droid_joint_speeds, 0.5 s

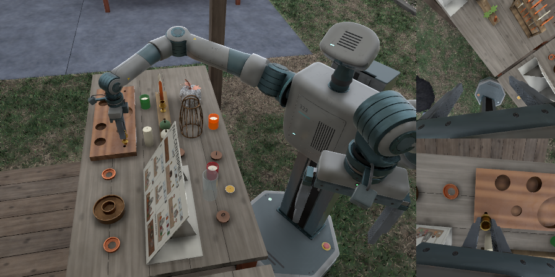R joints 113 72 -123 82 -80 79 -138, 577 -598 105, 0 1 -100, -58 -81 -1, 26. L joints 151 30 -129 74 -44 104 -119, 585 318 523, 0 0 -100, 50 -87 0, 128. Torso joints 681. Base. Camera 988 395 1065, -49 -53 -70, -75 67 2

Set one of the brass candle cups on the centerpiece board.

[-0.04, -0.03, 0.00, -0.04, 0.00, -0.03, -0.02, 0.87, 0.00, 0.00, 0.00, 0.00, 0.00, 0.00, 0.00, 0.00, 0.000, 0.000, 0.000, 0.000]
